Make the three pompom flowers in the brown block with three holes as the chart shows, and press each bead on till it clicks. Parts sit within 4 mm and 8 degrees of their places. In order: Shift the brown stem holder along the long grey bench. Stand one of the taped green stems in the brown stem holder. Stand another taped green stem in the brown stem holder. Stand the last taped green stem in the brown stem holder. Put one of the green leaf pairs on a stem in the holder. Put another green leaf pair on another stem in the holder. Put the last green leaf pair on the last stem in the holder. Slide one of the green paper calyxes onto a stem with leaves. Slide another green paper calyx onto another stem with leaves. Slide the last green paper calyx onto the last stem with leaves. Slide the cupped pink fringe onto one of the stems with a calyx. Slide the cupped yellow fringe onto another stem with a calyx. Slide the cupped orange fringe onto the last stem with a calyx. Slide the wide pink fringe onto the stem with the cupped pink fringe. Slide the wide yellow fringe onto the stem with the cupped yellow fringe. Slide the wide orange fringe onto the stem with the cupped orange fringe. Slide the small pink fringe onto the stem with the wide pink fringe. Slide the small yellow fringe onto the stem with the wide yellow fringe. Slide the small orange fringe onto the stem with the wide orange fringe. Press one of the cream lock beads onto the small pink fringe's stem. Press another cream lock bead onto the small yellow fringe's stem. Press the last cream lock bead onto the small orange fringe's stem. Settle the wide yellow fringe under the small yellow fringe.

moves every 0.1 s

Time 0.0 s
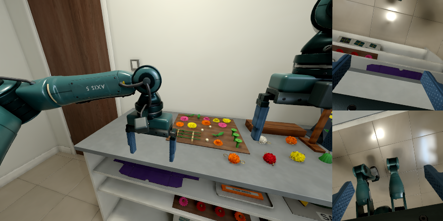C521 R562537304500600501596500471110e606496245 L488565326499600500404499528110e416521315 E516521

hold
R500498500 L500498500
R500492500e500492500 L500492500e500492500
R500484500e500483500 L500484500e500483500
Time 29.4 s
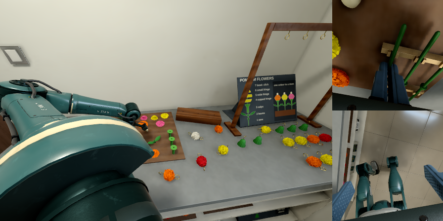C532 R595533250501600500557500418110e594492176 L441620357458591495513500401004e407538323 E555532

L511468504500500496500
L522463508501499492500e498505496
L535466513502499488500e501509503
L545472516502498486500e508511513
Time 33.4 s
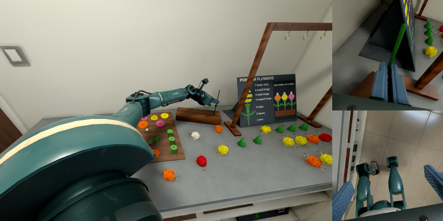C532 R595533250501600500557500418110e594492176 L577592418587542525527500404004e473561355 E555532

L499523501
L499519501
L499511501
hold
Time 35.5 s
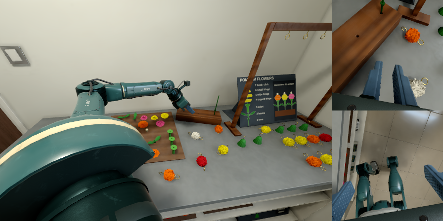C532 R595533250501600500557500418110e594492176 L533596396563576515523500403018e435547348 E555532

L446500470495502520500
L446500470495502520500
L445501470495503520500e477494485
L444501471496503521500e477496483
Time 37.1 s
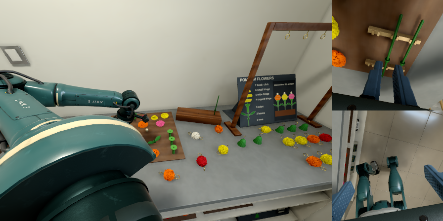C532 R595533250501600500557500418110e594492176 L444605349460592495513500401018e405530316 E555532

hold
L498500499499500501500
L500500500
hold
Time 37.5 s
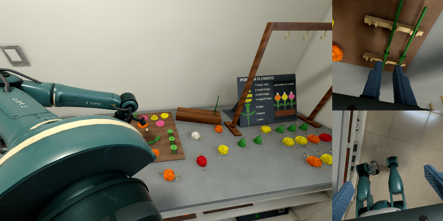C532 R595533250501600500557500418110e594492176 L442606348457590494512499401018e404529316 E555532

L500506501
L500515501
L500524501501500500500
L500529501
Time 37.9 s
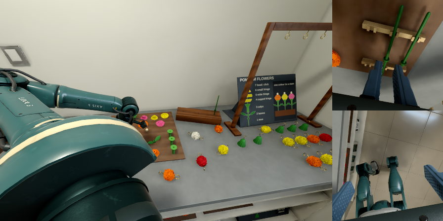C532 R595533250501600500557500418110e594492176 L442611348457590495512500401018e406530318 E555532

L500528501
L500522501
L500514500e502506505
L500506500
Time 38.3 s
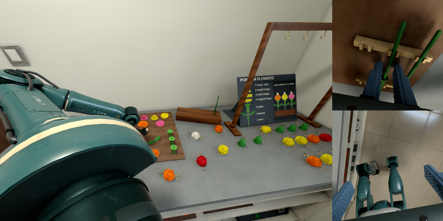C532 R595533250501600500557500418110e594492176 L441621348457590495512500401018e408532322 E555532

hold
hold
L500500500500500500493
hold
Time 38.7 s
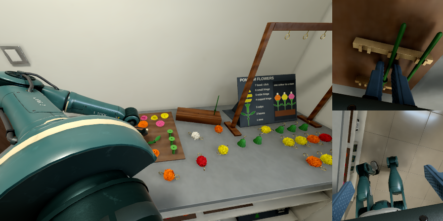C532 R595533250501600500557500418110e594492176 L441621348457590495512500401011e408532322 E555532

L500500500500500500495
L500500500500500500496
L500500500500500500497
hold
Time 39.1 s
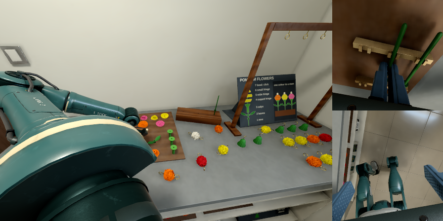C532 R595533250501600500557500418110e594492176 L441621348457590495512500401004e408532322 E555532

hold
L500500500500500500497
hold
hold
L500489500
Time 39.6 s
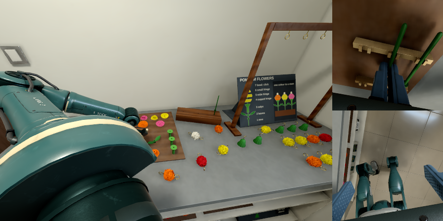C532 R595533250501600500557500418110e594492176 L441621348457590495512500401004e408532322 E555532

L502477501500500499500
L512466507500499495500
L523462514501499491500
L534464521502498486500
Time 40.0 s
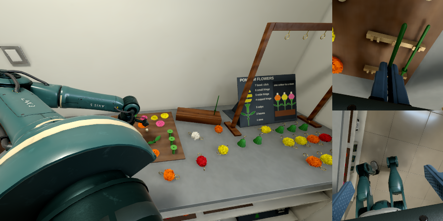C532 R595533250501600500557500418110e594492176 L446609351464593495513500401004e406531319 E555532

L542469526502498482500e503513507
L547472528502498480500e505516512
L547473528503498481500e509514516
L548473528504498480500e510510516
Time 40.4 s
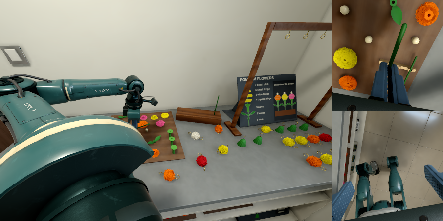C532 R595533250501600500557500418110e594492176 L465596362489599498516500401004e408536323 E555532

L548475528504498480500e512509517
L547478528504498480500e514509518
L547481529504499480500e515508518
L546487528504498481500e513508516
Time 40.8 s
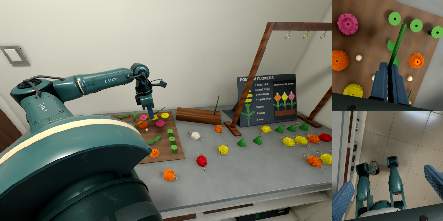C532 R595533250501600500557500418110e594492176 L485587374518598503519500402004e413540330 E555532

L546491528504498481500
L546495529504498480500
L546498529504498480500
L546500528504498480500
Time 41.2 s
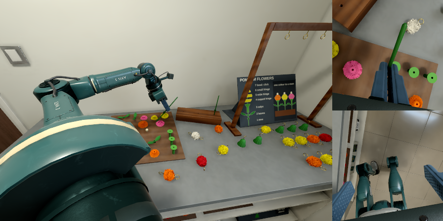C532 R595533250501600500557500418110e594492176 L504584386544589509521499402004e420542337 E555532

L545500528505498481500
L545500529505497481500
L545500529505497481500
L544501528505498481500
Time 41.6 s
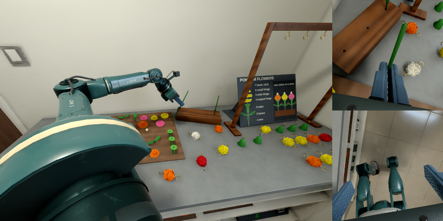C532 R595533250501600500557500418110e594492176 L523584398566573516524499403004e428544343 E555532

L544500528506498480500
L543500528506497481500
L540500527505497482500
L532501522504498486500
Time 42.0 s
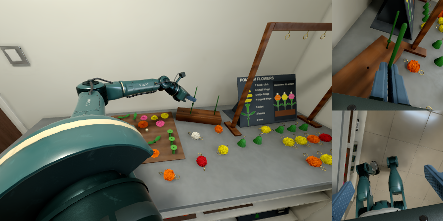C532 R595533250501600500557500418110e594492176 L542583410583551523526500404004e439548349 E555532

L521501515503498491500
L511501508502499495500
hold
hold
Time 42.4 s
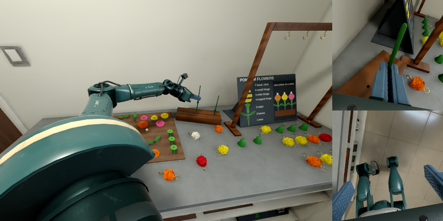C532 R595533250501600500557500418110e594492176 L548584414587542525528500404004e444550351 E555532

hold
L504502506
L508503514
L512506519
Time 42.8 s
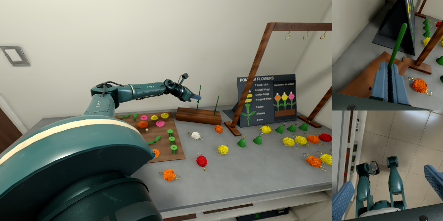C532 R595533250501600500557500418110e594492176 L549584416587542525527500404004e447551352 E555532

L512509521
L508512514
L503514506e509503502
L500513501
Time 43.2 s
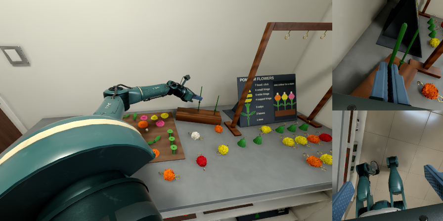C532 R595533250501600500557500418110e594492176 L552589422587543525527500404004e455554354 E555532

L500512500
L500516500
L500520500
L499523500
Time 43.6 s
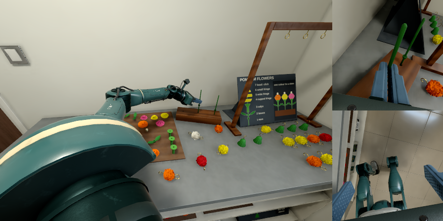C532 R595533250501600500557500418110e594492176 L553595422587542525527500404004e456557354 E555532

L499518500
L499511500
hold
hold
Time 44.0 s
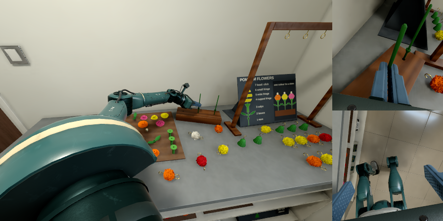C532 R595533250501600500557500418110e594492176 L553599422587542525527500404004e457559354 E555532

hold
L499501501500500500514
hold
hold
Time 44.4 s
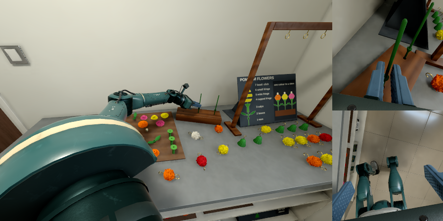C532 R595533250501600500557500418110e594492176 L552600423587542525527500404016e457559354 E555532

hold
L499498499
L491495497
L480491493499500501500
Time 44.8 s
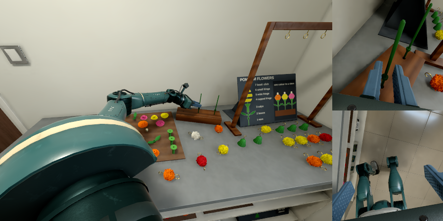C532 R595533250501600500557500418110e594492176 L551599422587542525527500404018e455559353 E555532

L466488486498500504500
L458487478498501508500
L455492471497502513500
L457498467495502517500
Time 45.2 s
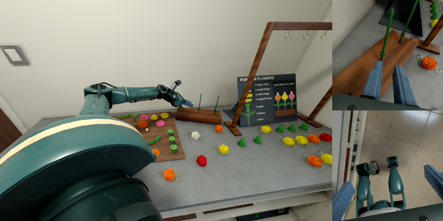C532 R595533250501600500557500418110e594492176 L535595413582552523527500404018e438550349 E555532

L459502465495502519500
L458502465495502519500
L457502464495503520500
L458501465494503520500
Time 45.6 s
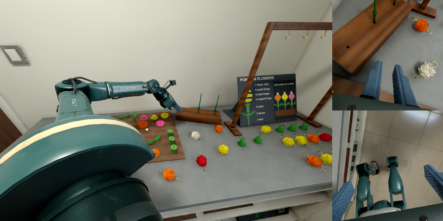C532 R595533250501600500557500418110e594492176 L517595399566574517524500403018e425543342 E555532

L457501464495503520500
L456501464495502520500
L456501465495502520500
L456502465495502520500
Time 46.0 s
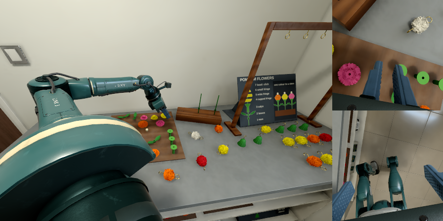C532 R595533250501600500557500418110e594492176 L499595384543590510522500402018e417538334 E555532

L456503464495503520500e485491483
L456504464496503520500e485492482
L456505465496502520500
L455508465496502521500
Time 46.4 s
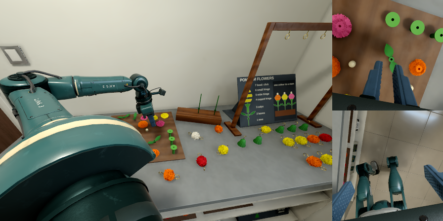C532 R595533250501600500557500418110e594492176 L481597369517599504519501402018e410534326 E555532

L455509465496502521500
L455510465496502520500
L455511465496502520500e494486485
L455512465496502521500e495487487
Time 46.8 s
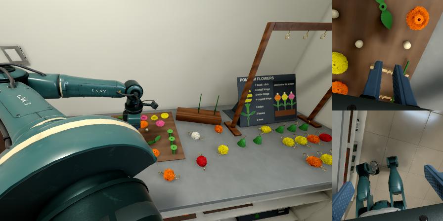C532 R595533250501600500557500418110e594492176 L462601355488599499516501401018e407527319 E555532

L456511466496502520500e497485488
L458510467497502519500e499485490
L467508474498501515500
L477505482498501511500
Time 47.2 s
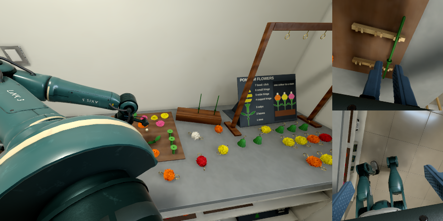C532 R595533250501600500557500418110e594492176 L446605341462593496514501401018e406522314 E555532

L488502491
hold
hold
hold
hold
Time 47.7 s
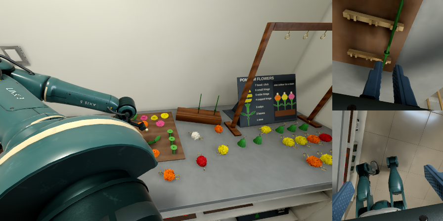C532 R595533250501600500557500418110e594492176 L443606339458591495513500401018e406520314 E555532

hold
L500511500
L501522501500500501500
L501529502
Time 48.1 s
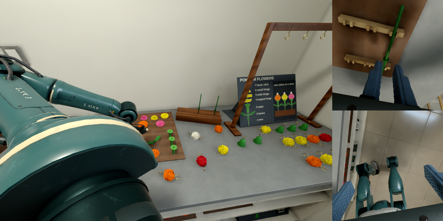C532 R595533250501600500557500418110e594492176 L443612339457590494513500401018e407521317 E555532

L501530502
L500525500
L500518500
L500510500
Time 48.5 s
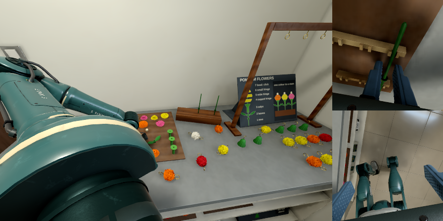C532 R595533250501600500557500418110e594492176 L443621340457590495513500401018e410525323 E555532

hold
hold
L500499500500500500493
hold
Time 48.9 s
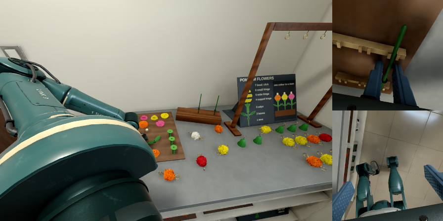C532 R595533250501600500557500418110e594492176 L443621340457590495513500401012e411525324 E555532

L500500500
L500500500500500500496
hold
L500500500500500500497
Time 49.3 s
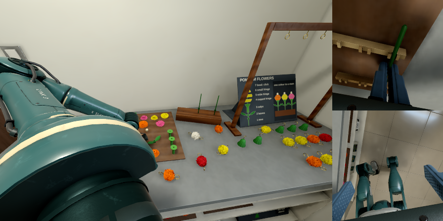C532 R595533250501600500557500418110e594492176 L443621340457590495513500401005e411525324 E555532

hold
hold
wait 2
L500490500e494499492
L502478501500500499500
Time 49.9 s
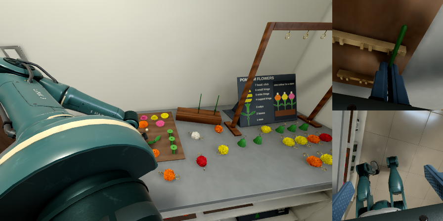C532 R595533250501600500557500418110e594492176 L443619340457590495513500401004e410525323 E555532

L509467507501499495500
L516462514501497492500
L525466522502495488500
L532471528502494484500
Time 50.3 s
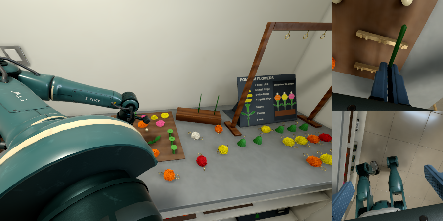C532 R595533250501600500557500418110e594492176 L451604346471595495518501402004e406523316 E555532

L535475530503494482500e497512501
L535475530504494482500e498515504
L535475530505493482500
L535475530505493482500
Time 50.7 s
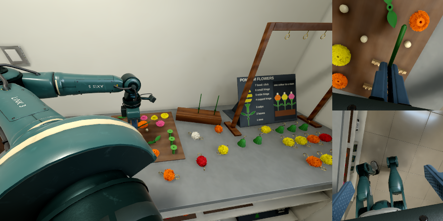C532 R595533250501600500557500418110e594492176 L466594359497600499528500404004e406528318 E555532

L535478531505494483500
L534481530506494483500
L534485531506493483500
L534488531507493483500
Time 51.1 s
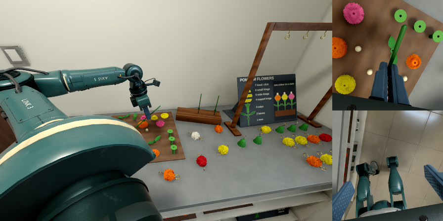C532 R595533250501600500557500418110e594492176 L480586372521597508536500407004e408532323 E555532

L534492531507494483500e507511512
L534496531507494483500e506512511
L534498531508493483500
L533499531508493484500
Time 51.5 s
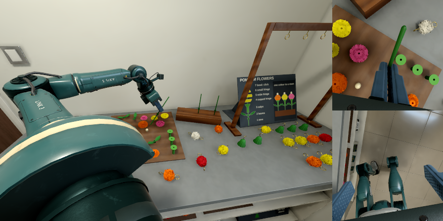C532 R595533250501600500557500418110e594492176 L494585385542588521545500411004e411536328 E555532

L533500531509493484500
L533500532509493484500
L533500532510493484500
L532500531510493485500
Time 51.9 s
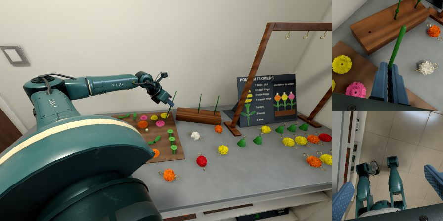C532 R595533250501600500557500418110e594492176 L508585399558573536553500415004e416539333 E555532

L531500531510493485500
L531499532510493485500
L531499531511494485500
L529500529511494486500
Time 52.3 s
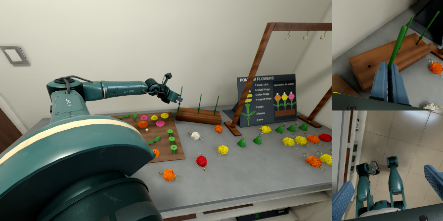C532 R595533250501600500557500418110e594492176 L522584412567553552561500421004e423542340 E555532

L523500522508495489500
L516500514505497493500
L508500507503498497500
hold
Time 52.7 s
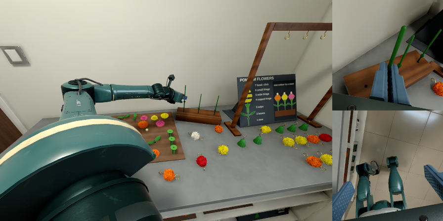C532 R595533250501600500557500418110e594492176 L527584418569543558565500424004e429545344 E555532

hold
hold
L499501508
L499503517501500499500
